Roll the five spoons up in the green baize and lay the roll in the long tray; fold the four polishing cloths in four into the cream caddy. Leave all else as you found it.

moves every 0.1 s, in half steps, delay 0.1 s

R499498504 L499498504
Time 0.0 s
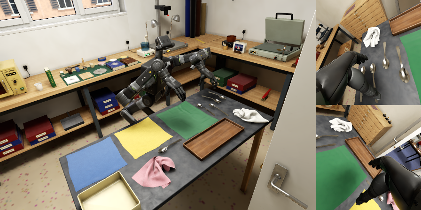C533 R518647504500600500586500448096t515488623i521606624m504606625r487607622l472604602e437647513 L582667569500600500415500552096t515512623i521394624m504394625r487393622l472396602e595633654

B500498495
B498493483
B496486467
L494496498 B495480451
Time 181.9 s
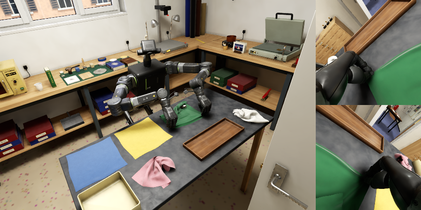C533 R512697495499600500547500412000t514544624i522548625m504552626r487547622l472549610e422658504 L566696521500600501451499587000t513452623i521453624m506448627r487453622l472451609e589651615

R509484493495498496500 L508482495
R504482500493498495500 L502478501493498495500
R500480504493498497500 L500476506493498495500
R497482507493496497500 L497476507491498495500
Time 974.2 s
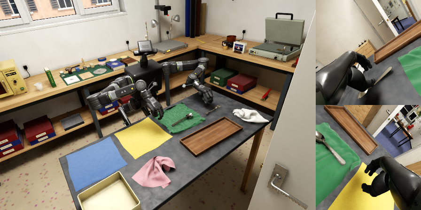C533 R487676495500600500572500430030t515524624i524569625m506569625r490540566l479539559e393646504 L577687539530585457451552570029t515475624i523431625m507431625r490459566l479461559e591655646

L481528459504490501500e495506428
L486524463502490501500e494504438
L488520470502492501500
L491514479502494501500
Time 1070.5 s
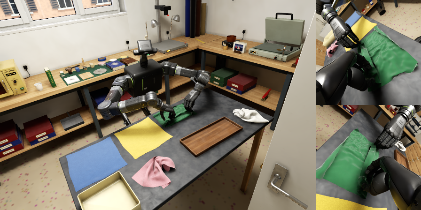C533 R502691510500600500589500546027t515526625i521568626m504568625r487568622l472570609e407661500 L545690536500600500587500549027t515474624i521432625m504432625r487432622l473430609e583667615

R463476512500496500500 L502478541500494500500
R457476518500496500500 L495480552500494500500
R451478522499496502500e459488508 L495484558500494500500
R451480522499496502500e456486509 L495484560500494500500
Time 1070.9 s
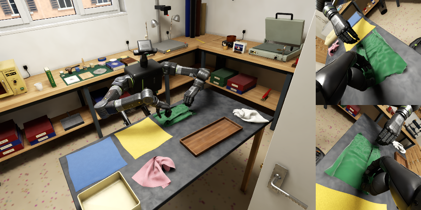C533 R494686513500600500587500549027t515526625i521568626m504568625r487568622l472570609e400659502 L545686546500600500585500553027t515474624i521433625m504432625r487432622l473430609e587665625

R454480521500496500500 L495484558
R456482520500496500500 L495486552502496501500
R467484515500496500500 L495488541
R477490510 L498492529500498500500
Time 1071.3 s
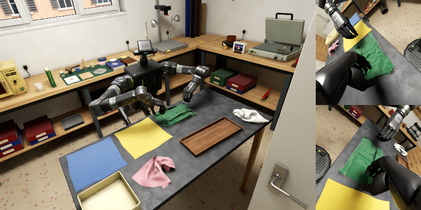C533 R486683516500600500586500551027t515526625i521568626m504568625r487568622l472570609e394657503 L544683555500600500584500555027t515474624i521433625m504432625r487432622l473430609e589665632

R486494508 L498496516500498500500
L499498508
hold
hold
hold
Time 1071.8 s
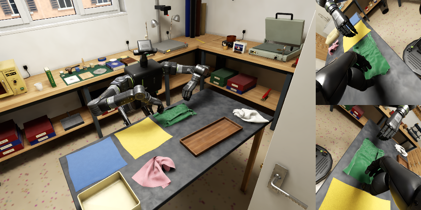C533 R484683517499600500586500551027t515526625i521568626m504568625r487568622l472570609e391657504 L544683558500600500583500556027t515474624i521433625m504432625r487432622l473430609e589665635

hold
hold
L498498499
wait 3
R499498504500502500500t500499500m500501500r500501500l500501500 Lt500503500i500497500m500497500r500497500l500497500
R499498504499508502500 L497500503
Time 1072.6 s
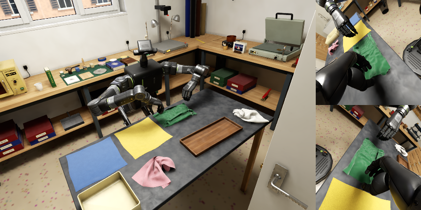C533 R484683517499600500586500551027t515526625i521568626m504568625r487568622l472570609e391657504 L544683557500600500583500556027t515474624i521432625m504432625r487432622l473430609e589665635

R498500506499516502500 L492502505
R497502507499522504500 L489506507
R498502510497530503500 L487506506500498500500
R498502512496534505500 L487508506
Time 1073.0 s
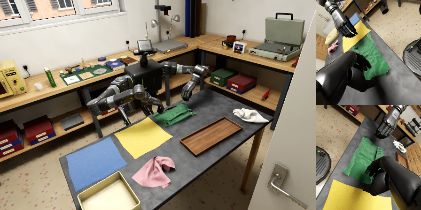C533 R484683518497600500591502541028t515525625i521568626m504569625r487569622l472571609e390656505 L542684558500600500583500556032t515477624i521430625m504429625r487429622l472428609e589665635

R498502512498536506500 L485508507
R498504510498536506500 L485510507
R498504510498536506500 L485510507500498500500
R498504512498536506500 L485510507
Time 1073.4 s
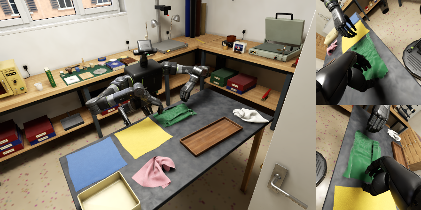C533 R483684519494600499598506521028t515525625i521568626m504569625r487569622l472571609e389655505 L540686559500600500582500557032t515477624i521430625m504429625r487429622l472428609e589666636

R498502512500536504500 L485508507
R498502512500536504500 L485508507
R498504510500536506500e510484497 L485508507499498502500
R498504510500536506500 L485508505
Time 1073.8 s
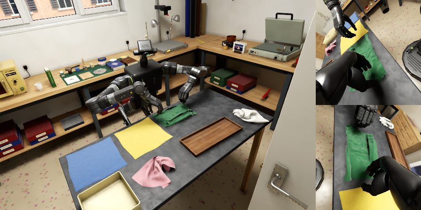C533 R483685522490600501599510493028t515525625i521568626m504569625r487569622l472571609e390653505 L537688560500600501582499557032t515477624i521430625m504429625r487429622l472428609e589667636

R498502510500536506500 L485510505
R498504512500536504500 L485510505
R498506512500536504500 L487512506
R498508512502536505500 L489514507
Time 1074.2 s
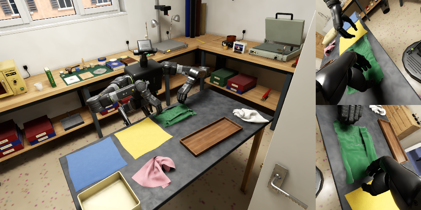C533 R482686523487599504595513472028t515525625i521568626m504569625r487569622l472571609e392651504 L534690561500600500581500558032t515477624i521430625m504429625r487429622l472428609e589668637

R500510513502534505500 L489516507500498500500
R499510515500536504500 L490516505
R499510515501536503500 L490516503e501500503
R499510515501536503500 L490516505
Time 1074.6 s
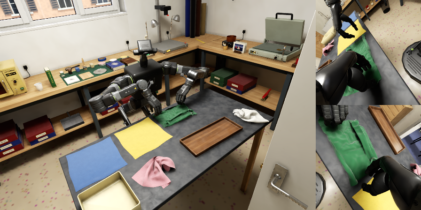C533 R482688525485599509585517450028t515525625i521568626m504569625r487569622l472571609e396650503 L532693561500600500581500559032t515477624i521430625m504429625r487429622l472428609e589670637

R498512512503536503500e526490495 L490516505
R498510512503536503500 L490516505
R498510512503532503500 L492516503
R500508513501526503500 L492514503
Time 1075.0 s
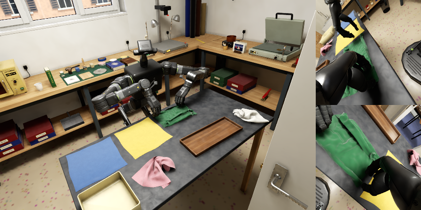C533 R482691528487598515567520429028t515525625i521568626m504569625r487569622l472571609e403648501 L530697562500600501581500559032t515477624i521430625m504429625r487429622l472427609e589670638

R499506508501520503500 L495508502
R498502506501514503500 L497504503
R499500504
L497500501
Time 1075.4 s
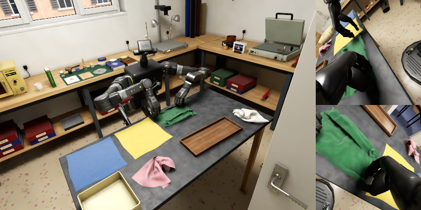C533 R482692530487598517558521421028t515525625i521568626m504569625r487569622l472571609e405648501 L530699562499600501581500559032t515477624i521430625m504429625r487429622l472427609e589671638

hold
hold
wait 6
L498498499
L497498497
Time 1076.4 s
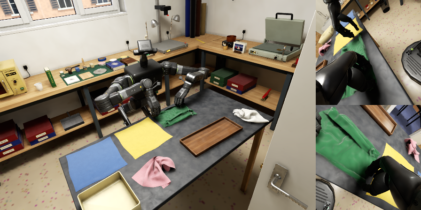C533 R482693530487598517557522421028t515525625i521568626m504569625r487569622l472571609e406648501 L529699562499600500581500559032t515477624i521430625m504429625r487429622l472427609e589671638

L497498497
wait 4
L497498501
L497500501
L497502501
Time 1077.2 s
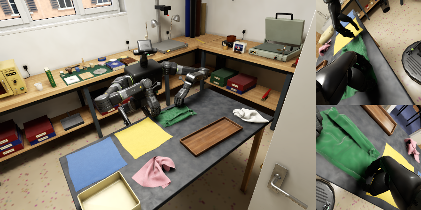C533 R482693530487598517557522421028t515525625i521568626m504569625r487569622l472571609e406648501 L529699562500600500581500559032t515477624i521430625m504429625r487429622l472427609e588671637

L499504502
L499504502
hold
hold
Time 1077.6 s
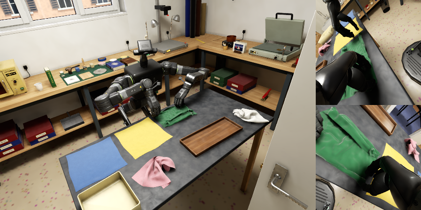C533 R482693530487598517557522421028t515525625i521568626m504569625r487569622l472571609e406648501 L529700561499600500581500559032t515477624i521430625m504429625r487429622l472427609e588672637

hold
Lt500496500i500503500m500503500r500504500l500503500
L497502501t500495500i500505500m500505500r500506500l500505500
Ll500505500
L496502499t500496500i500505500m500505500r500506500l500505500
L496504499t500496500i500505500m500505500r500506500l500505500
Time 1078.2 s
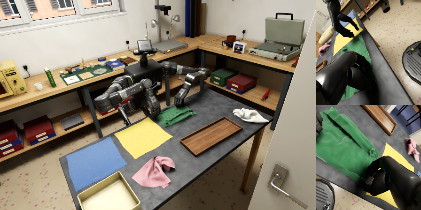C533 R482693530487598517557522421028t515525625i521568626m504569625r487569622l472571609e406648501 L529700561499600500581500559025t515473624i521433625m504433625r487434622l472432609e588672637

Li500505500m500505500r500506500l500505500
L497502501t500496500i500505500m500505500r500506499l500505500
L496504500501500498500t500496500i500505500m500505500r500506500l500505500
Lt500496500i500505500m500505500r500506500l500505500
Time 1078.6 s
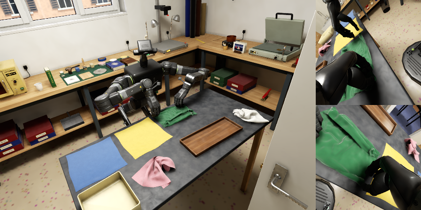C533 R482693530487598517557522421028t515525625i521568626m504569625r487569622l472571609e406648501 L528700561499600500581500559015t515470624i521439625m504439625r487441622l472438609e588672636

L496502500t500496500i500505500m500505500r500505500l500505500
L498504499t500496500i500505500m500505500r500506500l500505500
Lt500496500i500505500m500505500r500506500l500505500
Lt500495500i500505500m500505500l501505500
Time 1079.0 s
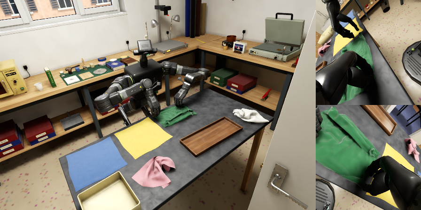C533 R482693530487598517557522421028t515525625i521568626m504569625r487569622l472571609e406648501 L527700560500600500581500559003t515464624i521446625m504446625r487449622l472444609e588672635

Lt500495500i500505500m500505500l501505500
L499502502t500494500i500505499m500505500l501504500
Lt500496500i500504499m500503500l500503500
Lt502483494i499510496m501505497
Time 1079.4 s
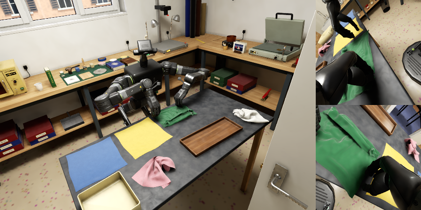C533 R482693530487598517557522421028t515525625i521568626m504569625r487569622l472571609e406648501 L527700560500600500581500559000t515463625i521449626m504450626r487452622l473450609e588672635

L501504503t503469486i498517492m501509495
Lt505461480i498522489m501511494
hold
Lt505464481
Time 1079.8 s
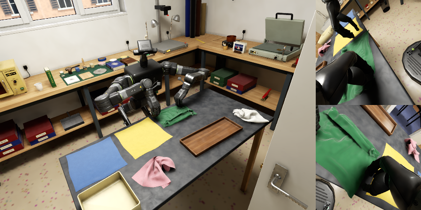C533 R482693530487598517557522421028t515525625i521568626m504569625r487569622l472571609e406648501 L527700560500600500581500559000t515460625i522450626m502452625r487453622l472451609e588672635

hold
hold
R499498502498496499500i500501500
R499498504498492499500t500499500i500502500m500501500r500502500l500502500
R500498506499484497500
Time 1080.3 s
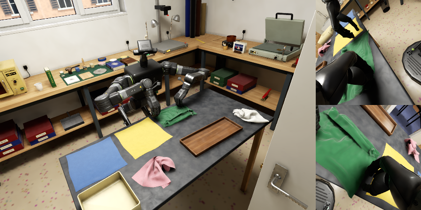C533 R482693530487598516559521422028t515525625i521568626m504569625r487569622l472571609e406648501 L527700560500600500581500559000t514460625i521449626m502452625r487453622l472451609e588672635

R500500511497478497500
R500500513497470497500
R499500515495466496500
R500500513498464495500
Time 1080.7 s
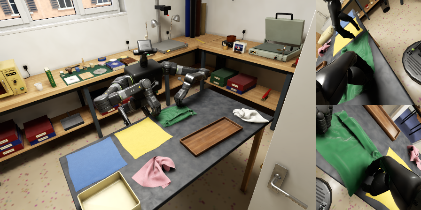C533 R482693531486598513569519430030t515524625i521570626m504569625r487571622l472572609e404649501 L527700560500600500581500559000t514460625i521449626m502452625r487453622l472451609e588672635

R501500515498462495500
R499500515498462495500
R499500515498462495500
R500500513498464495500
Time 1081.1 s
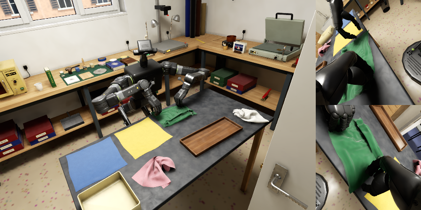C533 R482693534487599507587515452030t515524625i521570626m504569625r487571622l472573609e399652502 L527700560500600500581500559000t514460625i521449626m502452625r487453622l472451609e588672635

R500500513498464493500e474504507
R499500515498464493500
R499500515498464493500
R501502515500464494500
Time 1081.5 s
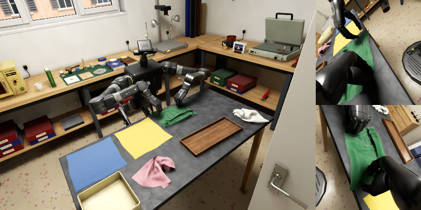C533 R482693536490599502596510475030t515524625i521570626m504569625r487571622l472573609e394653503 L527700560500600500581500559000t514460625i521449626m502452625r487453622l472451609e588672635

R500504513500464494500
R500504513500464494500
R499508515500462496500
R499510515500462496500
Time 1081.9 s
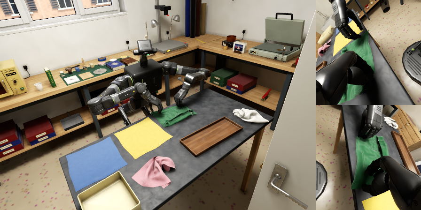C533 R483695538494600500600506500030t515524625i521570626m504569625r487571622l472573609e391656504 L527700560500600500581500559000t514460625i521449626m502452625r487453622l472451609e588672635

R499510515502464494500
R499510515502464494500
R499512515502464494500
R500510513501466496500
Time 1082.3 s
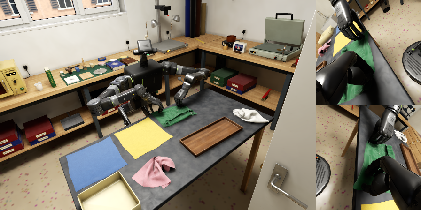C533 R483697541497600500597503525030t515524625i521570626m504569625r487571622l472573609e390658505 L527700560500600500581500559000t514460625i521449626m502452625r487453622l472451609e588672635

R498508510501472496500
R499504508501480498500
R500504506501486498500
hold
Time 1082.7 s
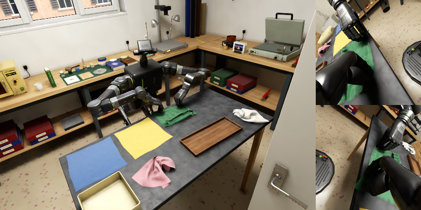C533 R483699543499600500591501541030t515524625i521570626m504569625r487571622l472573609e390660505 L527700560500600500581500559000t514460625i521449626m502452625r487453622l472451609e588672635

hold
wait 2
R499500502
hold
R497502503
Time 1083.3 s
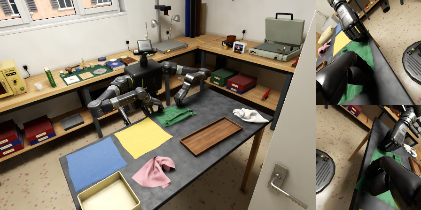C533 R483699543499600500590500544030t515524625i521570626m504569625r487571622l472573609e390660505 L527700560500600500581500559000t514460625i521449626m502452625r487453622l472451609e588672635

R497504501
hold
hold
R499498502
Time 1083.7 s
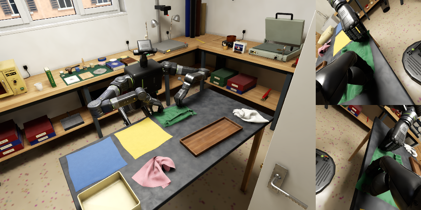C533 R483700543500600500590500544031t515524625i521569626m504569625r487571622l472573609e390661505 L527700560500600500581500559000t514460625i521449626m502452625r487453622l472451609e588672635

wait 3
R499500502
R499502502
hold
R499502502
hold
hold
Rt501499499i500501499
Rt501506500i500494500m500495500r500494500l500495500
R503502503i500495500
R505502504t500504500i500496500r500494500l500495500
R505504504t500505500i500494500m500495500r500494500l500495500
R505504504t500505500m500495500r500494500l500495500
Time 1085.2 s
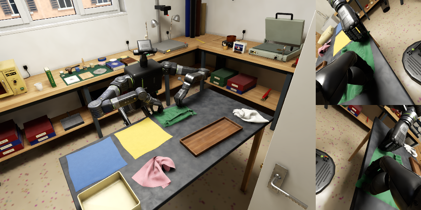C533 R484700543499600500590500544022t515528624i521565625m504565625r487565622l472567609e391661504 L527700560500600500581500559000t514460625i521449626m502452625r487453622l472451609e588672635

R505502504i500495500m500495500r500494500l500495500
R505502504t500505500i500494500m500495500r500494499l500495500
R505504504t500505500i500494500m500495500r500494499l500495500
R505504504t500505500i500494500m500495500r500494500l501495500
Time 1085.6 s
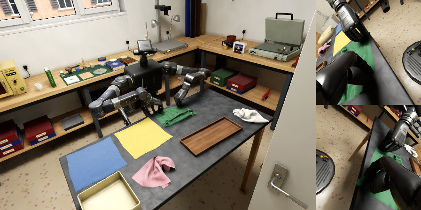C533 R485700544499600500590500544010t515533625i521558626m504559625r487557622l472561609e392661504 L527700560500600500581500559000t514460625i521449626m502452625r487453622l472451609e588672635

R505504504t500505500i500494500m500495500r500495500l501495500
R503502503t500506500i500494500m500495500r500495500l500495500
Rt500507500i500493499m500494500r500494500l500495500
Rt500507499i500494498m500494499l500495500
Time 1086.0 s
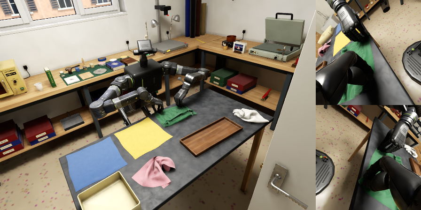C533 R486700544499600500590500544000t515538625i521553626m504553626r487551622l472555609e394661503 L527700560500600500581500559000t514460625i521449626m502452625r487453622l472451609e588672635

R499504502t500504499i499496499m500496499l500495500
Rt501518494i498489496m501495497
Rt503530487i498483493m501492496
Rt505539479i497477489m501490493
